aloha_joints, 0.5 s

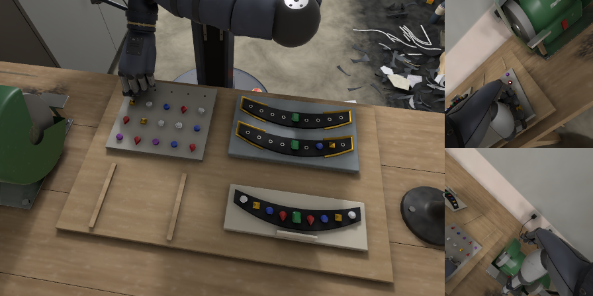R joints 121 65 -74 112 -89 100 -133, 451 -293 343, 0 0 -100, 100 0 0, 96, tips 15 -12 123, 21 106 124, 4 106 125, -13 107 122, -28 104 102. L joints 81 -8 -95 108 42 -98 101, 379 -166 23, 4 -1 -100, -98 21 -4, 5, tips 18 -33 106, 18 -61 108, 6 -44 74, -10 -40 66, -21 -39 60. Torso joints 575. Camera 863 32 585, -50 0 -87, 0 100 0
[1.411, -0.135, -1.659, 1.879, 0.727, -1.709, 1.771, 0.05, 0.018, -0.033, 0.106, 0.018, -0.061, 0.108, 0.006, -0.044, 0.074, -0.010, -0.040, 0.066, -0.021, -0.039, 0.060, 2.103, 1.135, -1.293, 1.957, -1.549, 1.751, -2.323, 1.00, 0.015, -0.012, 0.123, 0.021, 0.106, 0.124, 0.004, 0.106, 0.125, -0.013, 0.107, 0.122, -0.028, 0.104, 0.102, 0.575]

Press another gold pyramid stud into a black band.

[1.410, -0.135, -1.659, 1.879, 0.727, -1.708, 1.771, 0.00, 0.018, -0.036, 0.107, 0.018, -0.057, 0.108, 0.006, -0.043, 0.074, -0.010, -0.040, 0.066, -0.021, -0.039, 0.060, 2.103, 1.134, -1.294, 1.956, -1.550, 1.750, -2.324, 1.00, 0.015, -0.012, 0.123, 0.021, 0.106, 0.124, 0.004, 0.106, 0.125, -0.013, 0.107, 0.122, -0.028, 0.104, 0.102, 0.575]
